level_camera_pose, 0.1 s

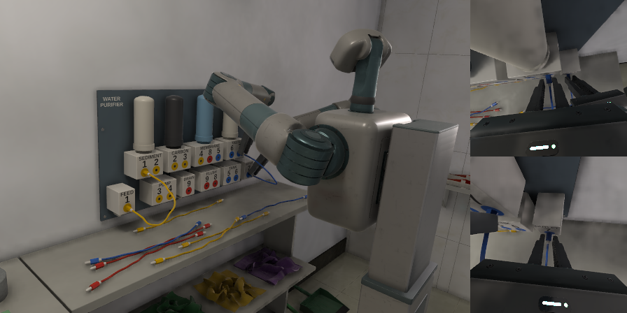R 114 472 1601, -49 85 19, 64 21 74, 21. L 59 363 1540, -25 94 24, 68 -1 74, 21. Camera 590, 2 25 97, 100 -6 0
R529618650451585519564521574021 L515591635475594524568499574021

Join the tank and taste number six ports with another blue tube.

R532609647451585520566521572029 L512584627474594524566499575020
